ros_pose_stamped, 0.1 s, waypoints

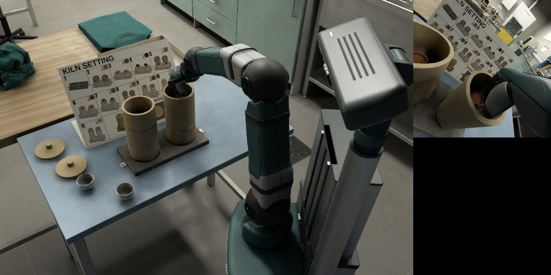R 347 -429 189, 0 0 -100, 53 -85 0, 18, tips 15 24 125, 15 71 125, 7 44 65. Base. Camera 156 680 1006, 7 -75 -66, -100 -9 0
pose: {position: {x: 0.3471, y: -0.4294, z: 0.1889}, orientation: {x: -0.961, y: -0.276, z: 0.000, w: 0.001}}
gripper: {position: 0.0180}
thumb: {thumb_x: 0.0151, thumb_y: 0.0244, thumb_z: 0.1246}
index: {index_x: 0.0150, index_y: 0.0707, index_z: 0.1254}
middle: {middle_x: 0.0068, middle_y: 0.0442, middle_z: 0.0646}
base: {forward: 0.0000, left: 0.0000, turn_left: 0.000}

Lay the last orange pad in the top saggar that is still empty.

pose: {position: {x: 0.3472, y: -0.4296, z: 0.2087}, orientation: {x: -0.959, y: -0.283, z: -0.002, w: -0.001}}
gripper: {position: 0.0201}
thumb: {thumb_x: 0.0150, thumb_y: 0.0232, thumb_z: 0.1237}
index: {index_x: 0.0152, index_y: 0.0708, index_z: 0.1251}
middle: {middle_x: 0.0068, middle_y: 0.0443, middle_z: 0.0646}
base: {forward: 0.0004, left: 0.0000, turn_left: 0.000}
